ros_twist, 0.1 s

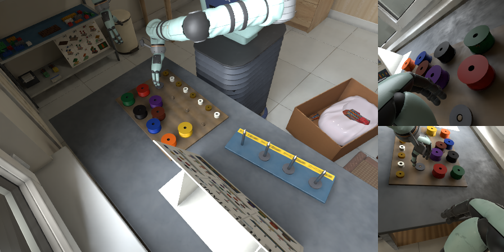R 423 -367 901, -45 -3 -89, 64 69 -34, 81, tips 13 -10 103, 18 89 104, 3 90 105. L 448 -87 794, 0 0 -100, -73 -68 0, 50, tips 13 -8 105, 20 -70 105, 5 -71 105. Base. Camera 873 617 1500, -38 -47 -80, -72 70 -7

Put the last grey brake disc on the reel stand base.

right_twist: {linear: {x: 0.000, y: 0.000, z: 0.000}, angular: {x: 0.00, y: 0.00, z: 0.00}}
right_gripper: {position: 0.081}
right_thumb: {thumb_x: 0.000, thumb_y: 0.000, thumb_z: 0.000}
right_index: {index_x: 0.000, index_y: 0.000, index_z: 0.000}
right_middle: {middle_x: 0.000, middle_y: 0.000, middle_z: 0.000}
left_twist: {linear: {x: 0.004, y: 0.000, z: -0.022}, angular: {x: 0.00, y: 0.00, z: 0.00}}
left_gripper: {position: 0.050}
left_thumb: {thumb_x: 0.000, thumb_y: 0.000, thumb_z: 0.000}
left_index: {index_x: 0.000, index_y: 0.000, index_z: 0.000}
left_middle: {middle_x: 0.000, middle_y: 0.000, middle_z: 0.000}
cmd_vel: {linear: {x: 0.000, y: 0.000}, angular: {z: 0.00}}
